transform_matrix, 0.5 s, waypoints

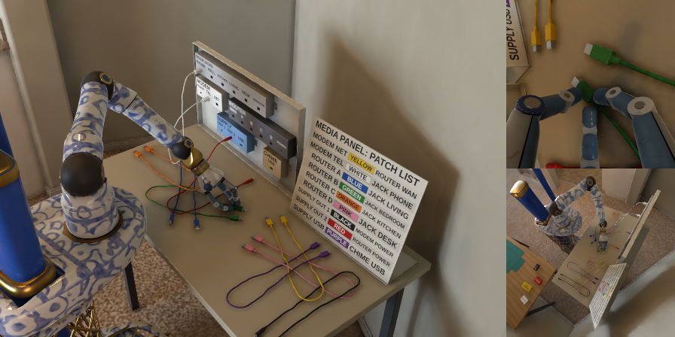R 507 -116 797, 20 -66 -72, -20 69 -69, 15, tips 0 -19 147, 12 6 147, -13 6 147. Base. Camera -570 -1078 2030, 62 50 -60, 63 -78 0
matrix: -0.960 -0.201 0.197 0.507 -0.281 0.694 -0.663 -0.116 -0.003 -0.692 -0.722 0.797; gripper: 0.015; thumb: 0.000 -0.019 0.147; index: 0.012 0.006 0.147; middle: -0.013 0.006 0.147
base: 0.000 0.000 0.000

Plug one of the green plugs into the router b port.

matrix: -0.960 -0.202 0.195 0.507 -0.281 0.694 -0.662 -0.117 -0.002 -0.691 -0.723 0.793; gripper: 0.000; index: 0.003 0.006 0.142; middle: -0.003 0.005 0.141
base: 0.000 0.000 -0.001
